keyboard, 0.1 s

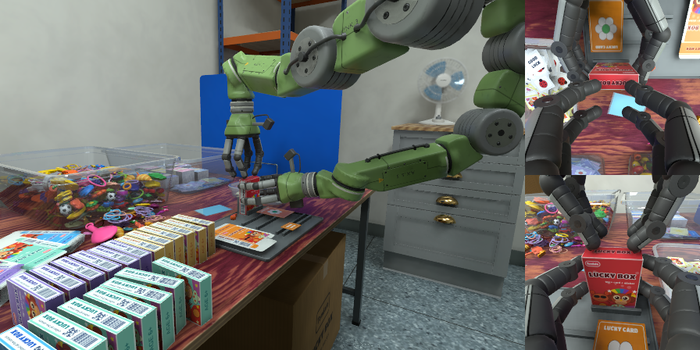R -26 205 804, -88 20 43, 44 0 90, 58, tips 18 -37 146, 18 38 147, -18 37 147, -18 -37 147. L -47 158 819, 3 100 -3, -55 0 -83, 26, tips 18 21 147, 18 -21 146, -18 -21 147, -18 20 146. Base. Camera 269, 0 20 98, 100 -1 0

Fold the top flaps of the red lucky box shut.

R> x15 thumb 0 -2 0 index 0 3 0 middle 0 3 0 ring 0 -3 0 L> r2 q1 z12 thumb 0 5 0 index 0 -7 0 middle 0 -5 0 ring 0 6 0
